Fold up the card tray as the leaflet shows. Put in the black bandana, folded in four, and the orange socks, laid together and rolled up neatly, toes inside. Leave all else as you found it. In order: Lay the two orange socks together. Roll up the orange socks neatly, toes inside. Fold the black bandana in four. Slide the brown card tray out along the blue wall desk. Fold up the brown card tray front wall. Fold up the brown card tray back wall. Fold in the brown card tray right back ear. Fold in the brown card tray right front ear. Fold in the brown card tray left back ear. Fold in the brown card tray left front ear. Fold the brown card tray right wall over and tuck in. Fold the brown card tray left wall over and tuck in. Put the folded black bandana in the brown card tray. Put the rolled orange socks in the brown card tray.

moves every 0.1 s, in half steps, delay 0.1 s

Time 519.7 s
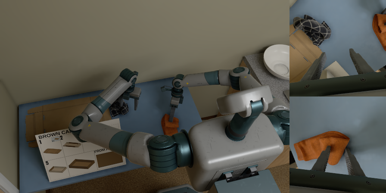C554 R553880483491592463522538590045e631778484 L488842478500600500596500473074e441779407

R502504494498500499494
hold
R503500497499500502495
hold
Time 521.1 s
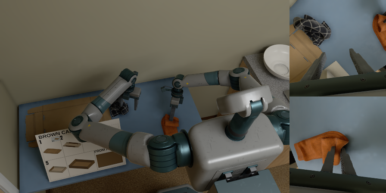C554 R553881482491592462522539589018e631779484 L488842478500600500596500473074e441779407

hold
R503500499500500500496
hold
R501500498500500500497
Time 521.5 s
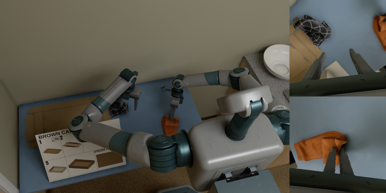C554 R553881482491592462522539590011e631779484 L488842478500600500596500473074e441779407

hold
R503498497500500500497
hold
hold
R503500499
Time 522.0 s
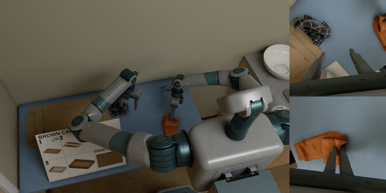C554 R553881482491592462522539589010e631779484 L488842478500600500596500473074e441779407

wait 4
R503494505504498499500
R502490513511496497500
R501484521518494497500
R501480528523492495500
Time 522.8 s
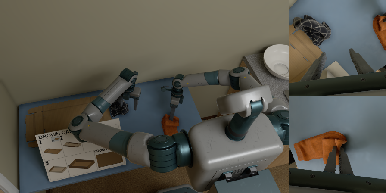C554 R553880483492593464521537590010e631778484 L488842478500600500596500473074e441779407

R502476532529488495500
R502472532535486495500
R501468528538486493500
R501468523540486494500
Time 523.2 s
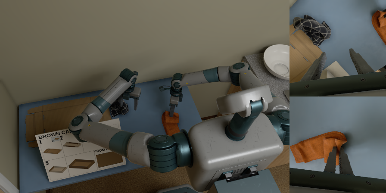C554 R553876489497598482515519597009e630770487 L488842478500600500596500473074e441779407

R502472520540486494500
R504478514540486494500
R503486505541486497500
R501490492540486499500
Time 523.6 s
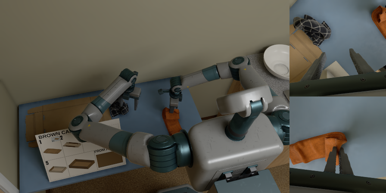C554 R553872493500600503508497600009e628764489 L488842478500600500596500473074e441779407

R501492479540486499500
R501492471539486498500
R500494466538488500500
R499494464538488500500
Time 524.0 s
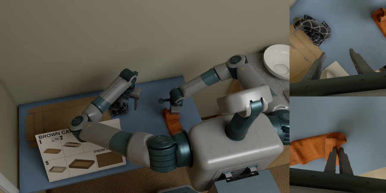C554 R553871490500596526500474596009e624763489 L488842478500600500596500473074e441779407

R500496462537486502500e460518487
R500498462537486502500e459526482
R500502462537484504500e461534479
R500506462537486504500e462544475
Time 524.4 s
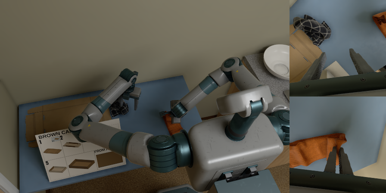C554 R552870483496587549492451587009e617768486 L488842478500600500596500473074e441779407

R499510464534486505500e463546473
R499512464530488504500
R500512466528488505500
R500512468524490504500
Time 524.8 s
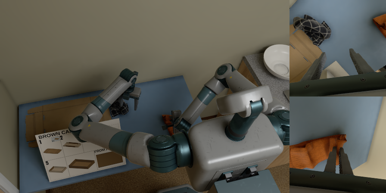C554 R552872478489577563488436576009e612774482 L488842478500600500596500473074e441779407

R502512473520492502500e464526476
R502510480516494501500e458510480
Re466498489
hold
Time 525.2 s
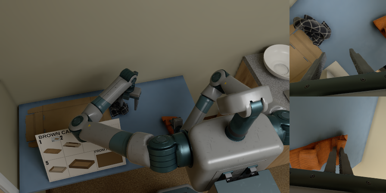C554 R552874473484568572485427566009e606779478 L488842478500600500596500473074e441779407

hold
hold
hold
hold
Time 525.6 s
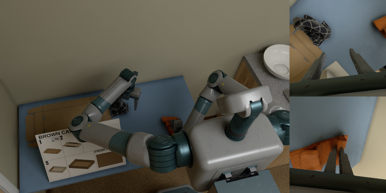C554 R552875473484567573485425565009e604779477 L488842478500600500596500473074e441779407

hold
R501498498
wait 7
R503498499502498501500
R506500502502490501500e484476505
R507502504500482500500e465450510
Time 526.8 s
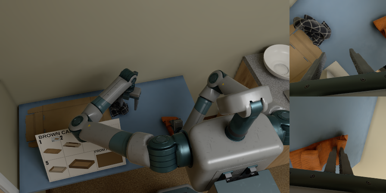C554 R552875473484567573484425565009e604779477 L488842478500600500596500473074e441779407

R506500506500484500500e465450510
Re480472504
hold
hold
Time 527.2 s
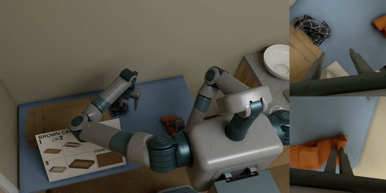C554 R553875474478567571479425563009e599772478 L488842478500600500596500473074e441779407

hold
hold
R503498499500500500513
R501494503
R500490506
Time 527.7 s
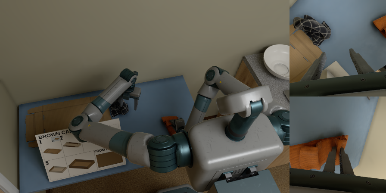C554 R553875474478567571479425563022e599772478 L488842478500600500596500473074e441779407

R500490506
hold
hold
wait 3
R501490504500500500520
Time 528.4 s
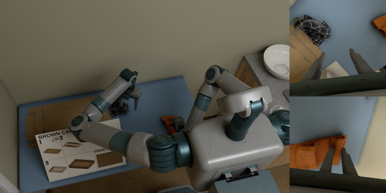C554 R552874475478567571479425563022e599771479 L488842478500600500596500473074e441779407

R499484510
R499484510
hold
hold
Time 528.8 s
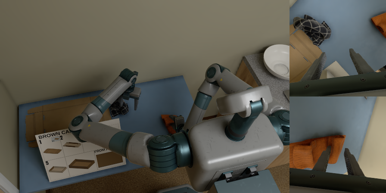C554 R552872476478567571479426564042e600769480 L488842478500600500596500473074e441779407

hold
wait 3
R506496489498500499500
R509492478494500498500
R511488472490500497500
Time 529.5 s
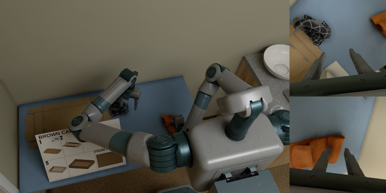C554 R552872476478567571479426564042e600768480 L488842478500600500596500473074e441779407

R511484472486500498500
R510482476482500496500
R507480479482500496500
R504484487489500496500e503470511
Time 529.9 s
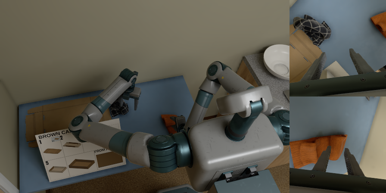C554 R554870472479572566478431569042e601766482 L488842478500600500596500473074e441779407

R502490492
R503496497498500499500
R503498499
R503498499
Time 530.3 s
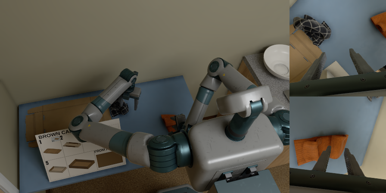C554 R554868470480576562477435572042e601762483 L488842478500600500596500473074e441779407

R503498499498500499520
R503494499494500498500e515494507
R502490501489500496500e527488513
R502486501481502494500e545478523
